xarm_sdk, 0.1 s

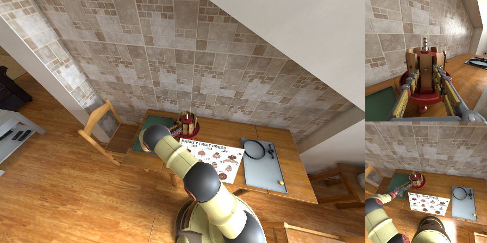R 630 300 902, 73 -67 -16, -67 -74 3, 42. Base. Camera 53 206 1748, 61 5 -79, 9 -100 0
arm.set_servo_cartesian([630.2, 300.0, 901.5, 169.3, -80.9, -31.9])
arm.set_gripper_position(270)
base.move(0.0, 0.0, 0.0)

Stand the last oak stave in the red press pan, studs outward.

arm.set_servo_cartesian([618.5, 314.3, 898.7, 149.1, -70.3, -13.3])
